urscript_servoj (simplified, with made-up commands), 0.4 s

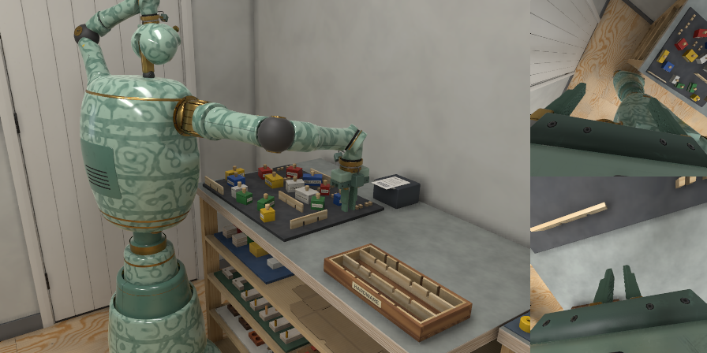R joints 81 102 -87 96 119 -92 -49, 302 -612 94, -1 -1 -100, 94 -34 0, 18. L joints 168 51 -106 110 -93 141 -172, 287 240 485, 10 0 -100, 0 -100 0, 110. Torso joints 336. Base. Camera -875 -1278 680, 72 61 -34, 64 -77 -1
right: servoj([1.4121, 1.7879, -1.5247, 1.6830, 2.0770, -1.6039, -0.8581])
right: rq_move(214)
left: servoj([2.9398, 0.8855, -1.8487, 1.9162, -1.6311, 2.4680, -3.0044])
left: rq_move(0)
set_torso([0.336])
set_base([0.000, 0.000, 0.0000])

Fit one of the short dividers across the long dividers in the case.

right: servoj([1.4051, 1.7394, -1.4850, 1.7071, 2.0804, -1.6455, -0.7660])
right: rq_move(204)
set_base([0.000, 0.000, -0.0001])
